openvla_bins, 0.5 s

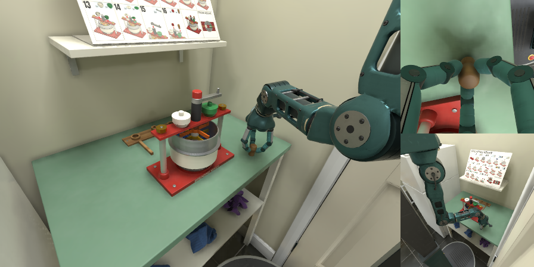R 196 50 693, -6 84 54, -5 53 -84, 19, tips 0 -16 151, 16 9 152, -17 10 152. Base. Camera 1237, 6 -84 -53

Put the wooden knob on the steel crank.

116 76 97 126 126 127 32 128 128 128 128 128 128 128 128 128 128 128 128
